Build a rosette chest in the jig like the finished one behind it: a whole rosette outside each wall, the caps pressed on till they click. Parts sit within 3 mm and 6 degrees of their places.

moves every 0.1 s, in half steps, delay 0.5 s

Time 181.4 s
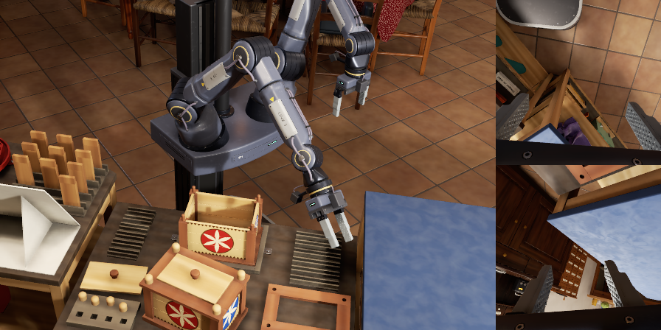C538 R572775521536567435557540572058e512693612 L594768667500600500577500564110e566674731

R439478480533558490500e463514453
R438474485530554491500e464514459
R439472488527552491500e466514463
R438470492526552493500e466514466
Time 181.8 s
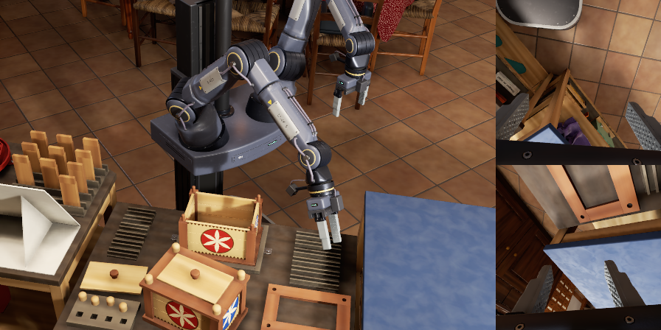C538 R565778521519583447559533574058e506694603 L594768667500600500577500564110e566674731

R444472497524548496500e471514469
R446478501524544496500e474516472
R452488506524542496500e478518473
R459498511524538496500e481518475
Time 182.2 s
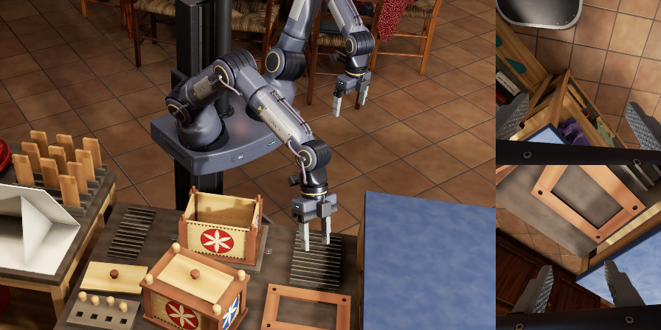C538 R552774517507593463587513548058e498697595 L594768667500600500577500564110e566674731

R466502514524536496500e486520476
R473502515520530498500e488518480
R477500513517524498500e490516484
R483498509514518498500e493514487
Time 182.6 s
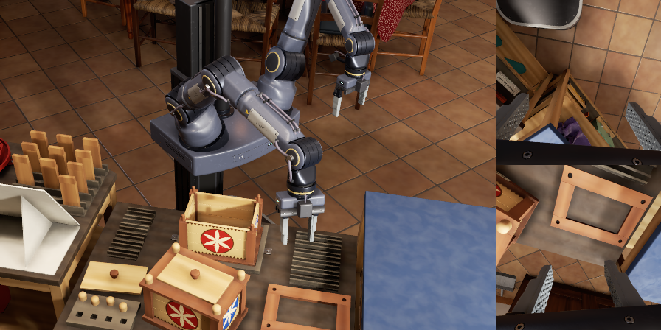C538 R542769516501597476598504520058e493698590 L594768667500600500577500564110e566674731

R487498507508514499500
R493498505504508501500
hold
R499500502
